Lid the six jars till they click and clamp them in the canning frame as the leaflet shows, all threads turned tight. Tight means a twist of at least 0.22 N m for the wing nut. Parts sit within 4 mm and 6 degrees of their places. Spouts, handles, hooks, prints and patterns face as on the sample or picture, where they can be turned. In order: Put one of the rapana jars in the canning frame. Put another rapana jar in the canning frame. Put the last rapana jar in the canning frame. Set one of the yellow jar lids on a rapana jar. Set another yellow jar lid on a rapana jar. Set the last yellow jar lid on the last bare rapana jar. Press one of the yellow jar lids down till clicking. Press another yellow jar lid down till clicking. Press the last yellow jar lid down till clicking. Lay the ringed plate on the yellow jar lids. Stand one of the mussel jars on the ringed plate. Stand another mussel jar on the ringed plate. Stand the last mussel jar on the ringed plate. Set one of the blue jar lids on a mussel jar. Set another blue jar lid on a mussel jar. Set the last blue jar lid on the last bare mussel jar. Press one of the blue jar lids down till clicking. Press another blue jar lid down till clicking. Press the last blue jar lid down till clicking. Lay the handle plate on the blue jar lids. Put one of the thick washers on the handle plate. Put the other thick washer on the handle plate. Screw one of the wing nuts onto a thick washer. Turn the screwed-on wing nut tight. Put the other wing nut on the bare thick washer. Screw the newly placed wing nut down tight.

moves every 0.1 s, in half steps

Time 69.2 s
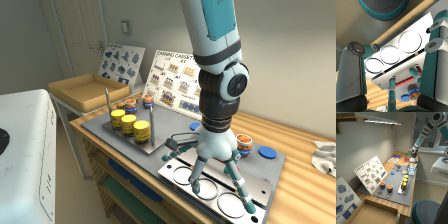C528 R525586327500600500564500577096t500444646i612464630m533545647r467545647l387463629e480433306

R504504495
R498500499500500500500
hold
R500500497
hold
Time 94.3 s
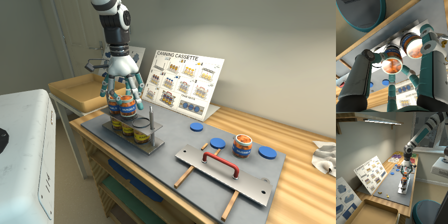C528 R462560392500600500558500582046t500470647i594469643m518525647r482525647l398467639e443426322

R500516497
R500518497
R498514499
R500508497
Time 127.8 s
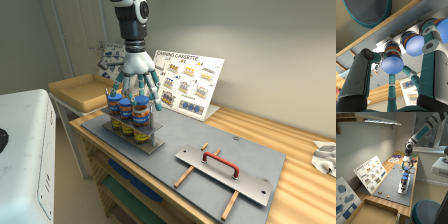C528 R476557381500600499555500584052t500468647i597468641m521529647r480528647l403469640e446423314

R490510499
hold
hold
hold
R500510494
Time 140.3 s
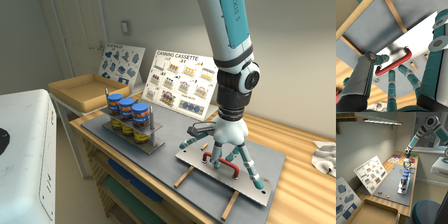C528 R538590343500600500563500577032t500476647i613463629m514520646r486519647l390464631e488443315

R498514499
hold
hold
Rt500502500m499499500r501499500l498499498
R500500497t500505500m497496500r503496500
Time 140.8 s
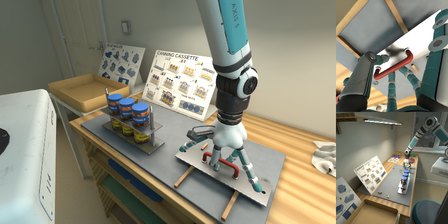C528 R538592343500600500563500577032t500476647i613463629m514520646r486519647l390464632e489444316

Rt500505500
Rt500505500m497496500r503496500
Rt500505500m497496500r503496500
Rt500505500m497496500r503496500
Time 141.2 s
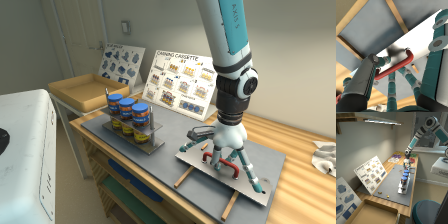C528 R538592343500600500563500577021t500482647i613463629m511515647r489515647l389464631e489444316

Rt500506500m497496500r504496500
Rt500506500m497496500r504496500
Rt500506500m497496500r504495500
Rt500506500m497496500r503495500
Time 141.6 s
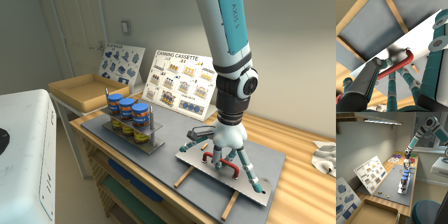C528 R538592343500600500563500577008t500490647i613463629m508511647r493510647l389464631e489444316

Rt500506499m496495499r504495499
Rm496495499r505494501
R498494499t500501499m495494501r505495501
R497476500t500502499
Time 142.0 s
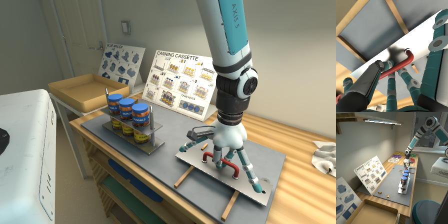C528 R538592343500600500563500577001t500493647i613463629m507507648r494506650l389464631e489444315

R492450503t500507496i498501502m495496495r506494493l499500499
R481418510t500516490i495501504m491490488r510488487l502501501
R469390518t500523484i494502505m487485483r514483482l504502504
R458380525i494502505l506502505
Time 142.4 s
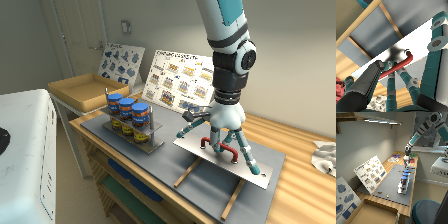C528 R534576346500600500564500577000t500496645i609465632m506506646r495505648l393465635e478434312

R451382529i494502505m488486487l505501504
R450384531i494502505l505501503
R446388533i494502504l504501503
R431414544i494502504l503501502
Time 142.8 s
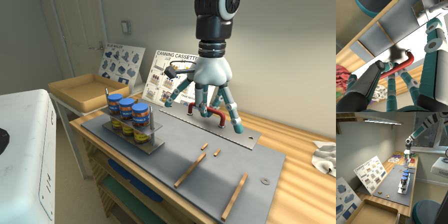C528 R523551353501600500563500577000t500497645i602467637m506506646r495506647l399467639e460424305

R414446555i493502504l504502503
R400476565i493502504l502501501
R395492568i493502504l502501501
R392498568i494502503l501500501
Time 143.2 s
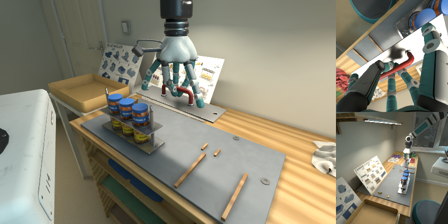C528 R502544367501600499563500577000t500497645i595469642m506506646r495506647l402468641e450421304

R392498568i495502503l503501502
R392496568i496501502
R392498568l500500499
R396502566502498501500l500500499
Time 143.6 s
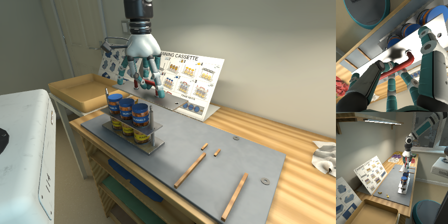C528 R479544382501600499564500577000t500497645i590471645m506506646r495506647l405469643e444421308

R403506562l501500500
R428514544l505501502
R460518526l506502503
R484512510
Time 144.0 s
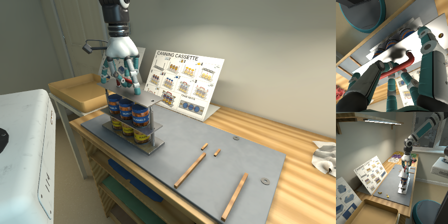C528 R463547392501600499563500578000t500497645i589471645m506506646r495506647l408470644e441422314

hold
Rl502501501
hold
hold
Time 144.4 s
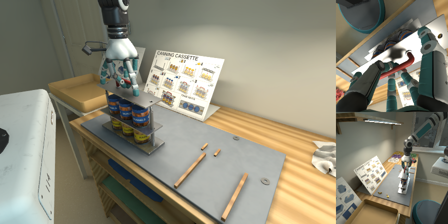C528 R462548393500600500563500578000t500497645i589471645m506506646r495506647l411471645e441423315

R497502495500496503500
R494506492498490506500
R495504493
hold
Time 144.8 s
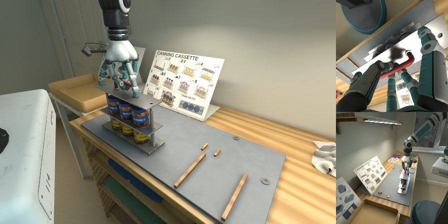C528 R462549392498600498559503580000t500497645i589471645m506506646r495506647l411471645e442423316

hold
R497500495498502499500
R498504493497502495500
R500508494
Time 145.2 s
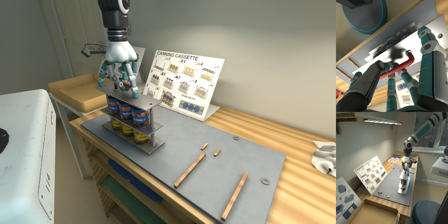C528 R461550391499600497560503580000t500497645i589471645m506506646r495506647l411471645e442423316

R500510497
R500512497
R500510497
R500504497
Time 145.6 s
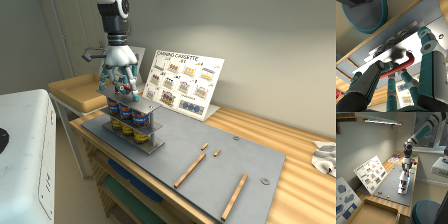C528 R461553391500600497560503580000t500497645i589471645m506506646r495506647l411471645e442424318

R498500496
hold
hold
R500502497
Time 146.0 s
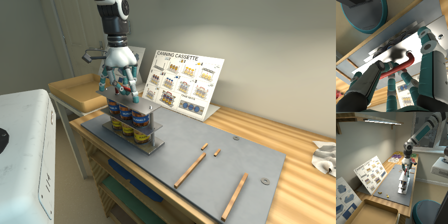C528 R461554391500600497560502580000t500497645i589471645m506506646r495506647l411471645e442424318

R500508497
R500510497
R500508497
hold
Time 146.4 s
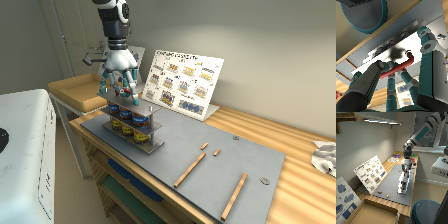C528 R461557391500600497560503580000t500497645i589471645m506506646r494506647l411471645e442425320

R500498497
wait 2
R500498497t500507495i511497494m493493495r507492493l489496494
Rt500497501i513496492m499501500r501500499l484495491
Rt500493501i513496492m501504500r499503499l482494489
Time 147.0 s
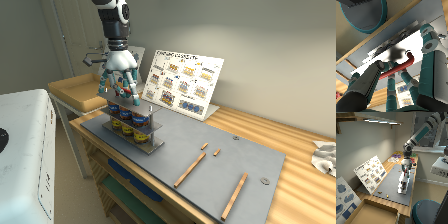C528 R461557391500600497560502580000t500496645i597469641m507506647r494506648l403468641e442425320

Rt500490501i512496492m503506500r498505499l488496491
Rt500489501i509497494m504508500r497507499l491497493
Rt500488501i508497494m506510500r495509500l494498495
Rt500489500i505498495m507510500r493510500
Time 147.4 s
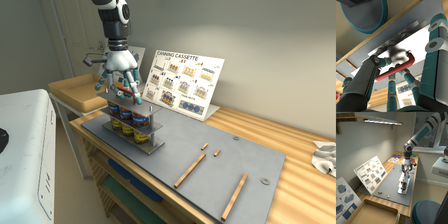C528 R461557391500600497560502580017t500484646i609464632m510514646r491513646l389464631e442425320

Rt500491500
Rt500495500m503504500
Ri504499496m500501500l499500499
R500490497i504499496
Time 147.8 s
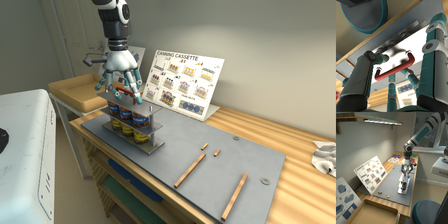C528 R461557391500600497560502580034t500475646i609464633m515520646r486520646l388464630e442425320

R500476497
R500458497l498499498
R500440497
R500440497
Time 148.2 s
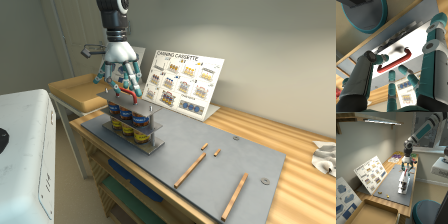C528 R461548391500600497560502580034t500475647i609464632m514520646r485520646l388464630e441423315

R498454499l499500499
R498472499
hold
R501496498
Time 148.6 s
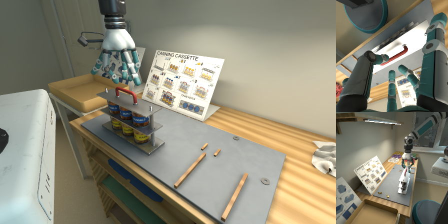C528 R461542391500600497560502580034t500475647i609464632m514520646r485520646l388464630e440421311

hold
Rl498499498
hold
hold
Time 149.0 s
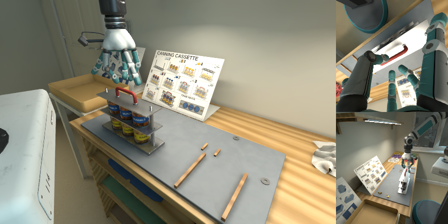C528 R461542391500600497560502580034t500475647i609464632m514520646r485520646l387463629e440421312

hold
R501500496
hold
R500498497
hold
Rm501500500
Rt500491503m506508503r494508503
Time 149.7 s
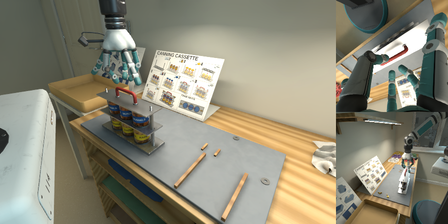C528 R461542391500600497560502580034t500475647i609464632m514520646r485520646l387463629e440421312

Rt500470506m518525506r482525506
Rt500452504m530542504r470541504
Rt500446497m532544497r468544497
Rt500462494m523531494r477532494
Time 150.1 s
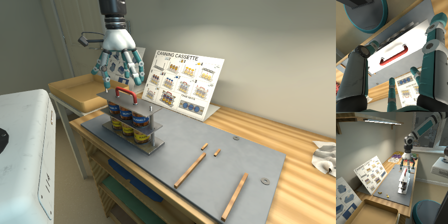C528 R461542391500600497560502580124t500429652i609464632m541557652r459556652l387463629e440421312

hold
hold
hold
hold
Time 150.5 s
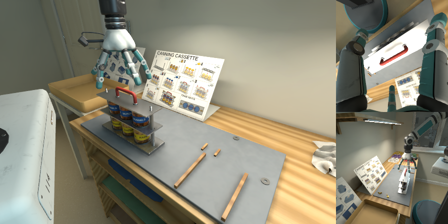C528 R461542391500600497560502580158t500410647i609464632m552572647r447573647l387463629e440421312

R518502494t500505500m499499500r501499500
R540508490499496502500t500506500m497496500r503496500
R570516486499492502500
R594522483500490503500t500503500m497497500r502497500
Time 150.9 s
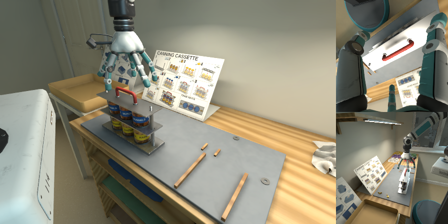C528 R470544390499600496558504582154t500415647i609464632m550569647r450569647l387463629e443422313

R608526481502490501500m499499500l501500500
R612526480502490501500t500509502i502500498m495493502r505494502l502501502
R610530478500488500500t500500499i504499497m500499500r501499500l501500500
R609536480500488500500t500506501i503499498m496494501r504494501l499500499
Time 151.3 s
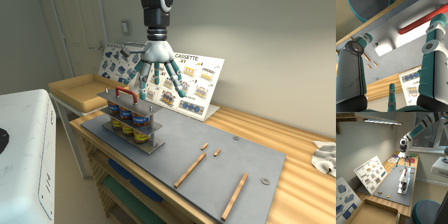C528 R494550386497600497551504586143t500421648i609465633m547564648r453565648l390464632e454426318

R605544482500490500500t500496499i502499498m502503499r498502499l496499496
R603550480500490500500i503499497r498502499l496499496
R601556481500490500500
R596560482502490501500
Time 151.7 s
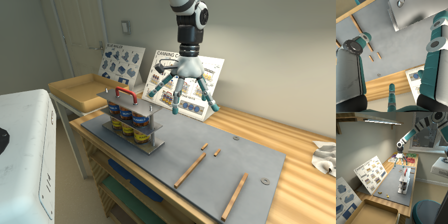C528 R517561383496600496543505590149t500418647i612464630m548567647r452566647l390464632e468435325

R592566481502490501500
R589570482500492500500
R588572483500492500500
R587572485500492500500
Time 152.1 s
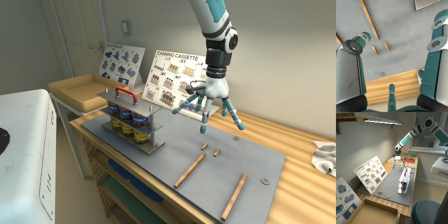C528 R537577379494600496537506593150t500417647i613464629m549567647r451567647l390465632e483448329

R582570483501492498500
R575562485501492498500
R556546490501494498500
R535528493500496500500
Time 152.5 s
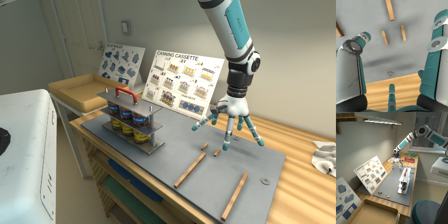C528 R553591377494600496532506595150t500417647i613464629m549567647r451567647l390465632e495463331

R515512495
R503502497501500498500
R498498499
hold
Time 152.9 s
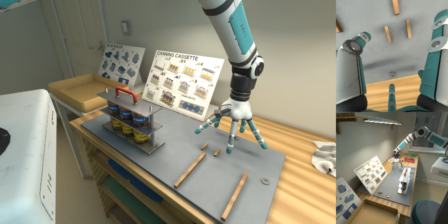C528 R556593376494600496531506595150t500417647i613464629m549567647r451567647l390465632e496465331

hold
hold
R498510499
R498522499
R498526499
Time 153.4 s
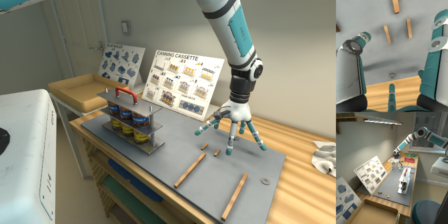C528 R555595377494600496531506595150t500417647i613464629m549567647r451567647l390465632e497467332

R500520497
R500510497
hold
hold
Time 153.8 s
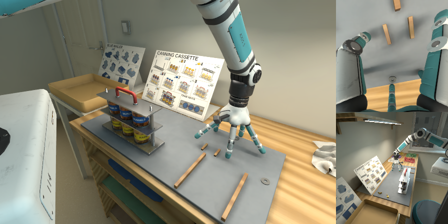C528 R556598377494600496531505595150t500417647i613464629m549567647r451567647l390465632e497469333

R492498494
R488498490
R486498488
R488498490r501499500
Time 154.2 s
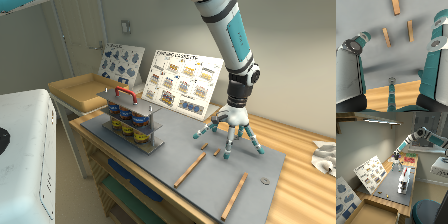C528 R554598375494600496531505595152t500417647i613464629m549567647r449570646l390465632e497467332

R483498489
R482496487
R491492492r502497501
R504486501r501499501
